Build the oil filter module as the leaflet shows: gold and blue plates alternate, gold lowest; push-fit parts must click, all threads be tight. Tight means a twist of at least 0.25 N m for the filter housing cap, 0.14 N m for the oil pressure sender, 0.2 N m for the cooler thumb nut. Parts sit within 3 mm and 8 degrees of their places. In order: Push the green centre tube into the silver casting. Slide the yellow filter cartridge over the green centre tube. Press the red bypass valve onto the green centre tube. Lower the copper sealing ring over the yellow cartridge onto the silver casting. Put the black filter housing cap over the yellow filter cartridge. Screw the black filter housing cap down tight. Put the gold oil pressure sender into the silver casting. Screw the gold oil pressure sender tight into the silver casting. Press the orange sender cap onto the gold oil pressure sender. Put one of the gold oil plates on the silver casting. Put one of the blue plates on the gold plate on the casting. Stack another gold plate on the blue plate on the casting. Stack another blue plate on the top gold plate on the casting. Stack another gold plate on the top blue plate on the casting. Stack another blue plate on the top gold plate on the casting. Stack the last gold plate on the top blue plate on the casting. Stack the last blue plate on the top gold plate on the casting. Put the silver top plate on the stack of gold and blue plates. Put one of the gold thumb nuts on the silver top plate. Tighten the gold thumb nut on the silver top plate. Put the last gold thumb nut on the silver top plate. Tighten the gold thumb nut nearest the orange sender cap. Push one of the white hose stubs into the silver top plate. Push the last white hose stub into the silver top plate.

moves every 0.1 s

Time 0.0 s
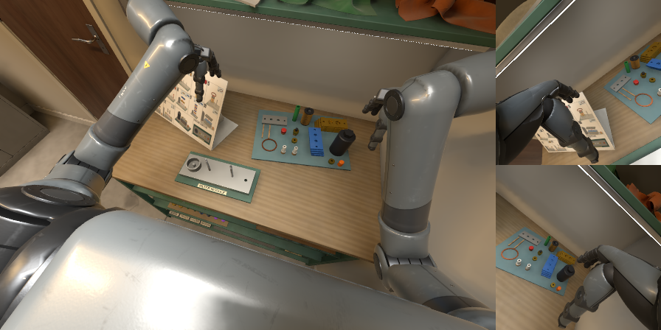C559 R579587330500600500529500596096t517487622i529606624m506607625r482607621e582609254 L473588371500600499471499404096t517513622i529394623m506393625r482393621e410591298 E517560

hold
B500500503
B499500511
B497500523
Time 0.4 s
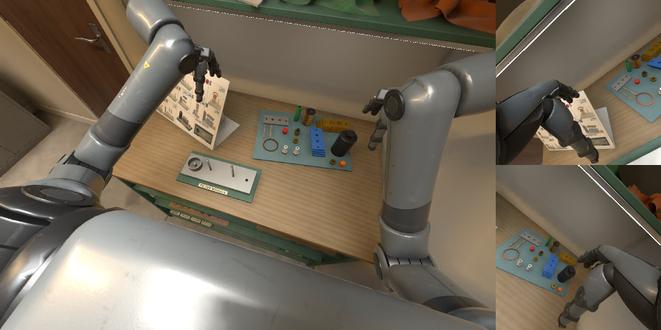C559 R579587329500600500529500596096t517487622i529606624m506607625r482607621e582609253 L473588371500600499471499404096t517513622i529394623m506393625r482393621e410591299 E517560

L498500499 B496500536
R497499500 B495500547
B494500555
L498500500 B494500562
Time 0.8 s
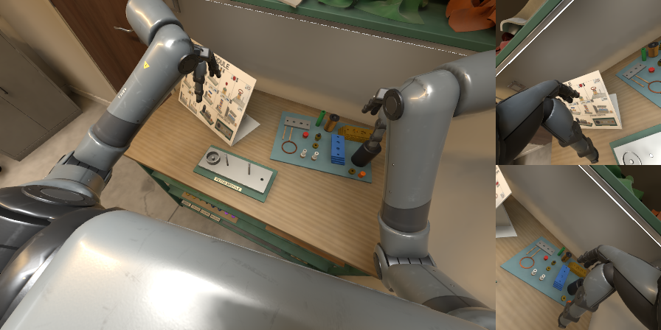C559 R579587330500600500529500596096t517487622i529606624m506607625r482607621e583609252 L473588371500600499471499404096t517513622i529394623m506393625r482393621e412591301 E517560

B493500569
R500500500 B492499574
B491499578
B492499579
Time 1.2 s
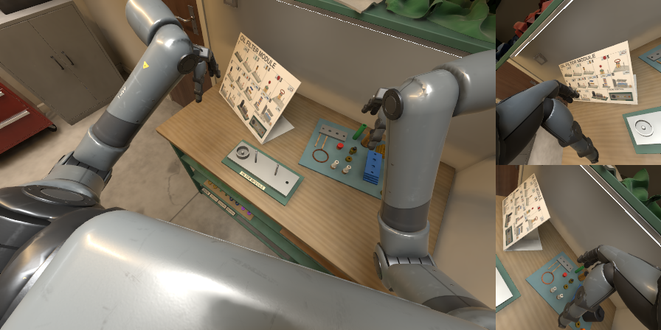C559 R579587330500600500529500596096t517487622i529606624m506607625r482607621e583609252 L472589371500600499471499404096t517513622i529394623m506393625r482393621e412592301 E517560

L499499499 B492499579
B492499577
B492499574
B492499568
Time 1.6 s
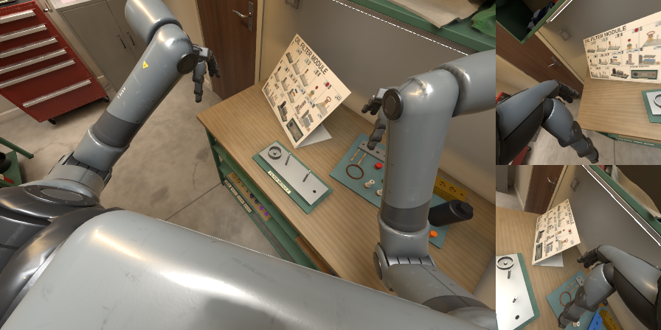C559 R579587330500600499529500596096t517487622i529606624m506607625r482607621e583609252 L472588371501600499471499404096t517513622i529394623m506393625r482393621e412592301 E517560

B493500562
B494500553
L502500500 B495500544
B497500534
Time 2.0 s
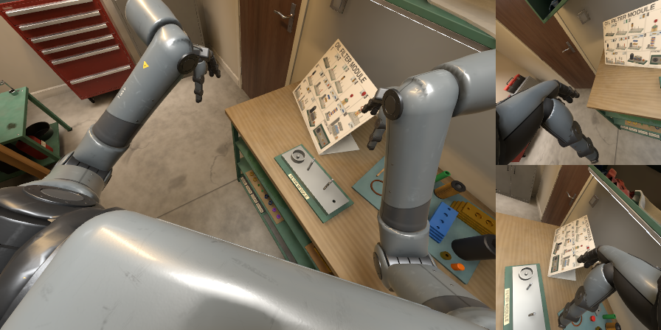C559 R579587330501600500529500596096t517487622i529606624m506607625r482607621e583609253 L473588371501600499471499404096t517513622i529394623m506393625r482393621e411592300 E517560

R502500499 B498500523
B499500512
R502501499 L502500500 B497500508
B492500520
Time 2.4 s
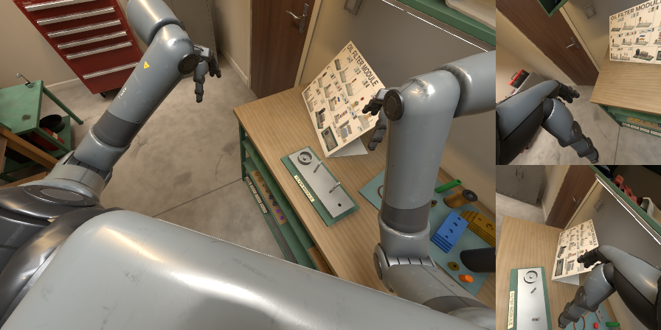C559 R579587329500600499529501596096t517487622i529606624m506607625r482607621e582609253 L473589371500600499471499404096t517513622i529394623m506393625r482393621e410591299 E517560

R500499499 L500499499 B485499538
B479499554
R494497498 L494498497 B477499558
B479499553
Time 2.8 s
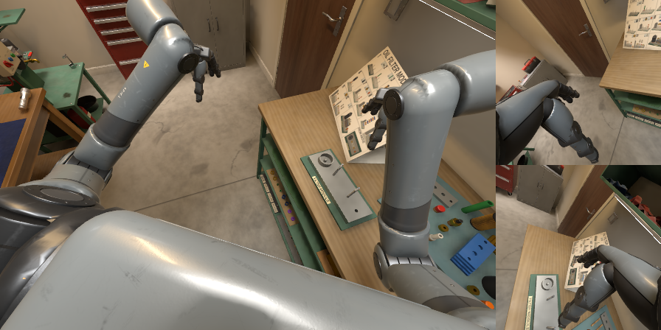C559 R579587330500600500529500596096t517487622i529606623m506607625r482607621e584609253 L473588371501600499471499404096t517513622i529394623m506393625r482393621e413591302 E517560

B484499540
R505502501 B491500520
L506501503
R505502502 L505502503
